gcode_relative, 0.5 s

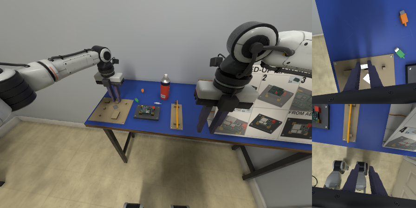R 360 -158 932, -8 1 -100, -9 -100 0, 30. L 616 249 816, 0 0 -100, -9 -100 0, 22. Base. Head 2 45. Camera 151 3 1252, 71 3 -71, 4 -100 0

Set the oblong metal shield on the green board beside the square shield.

T2 G91 G1 X-18.9 Y-36.6 Z46.5 A0.0 B0.0 C0.0 S19.2
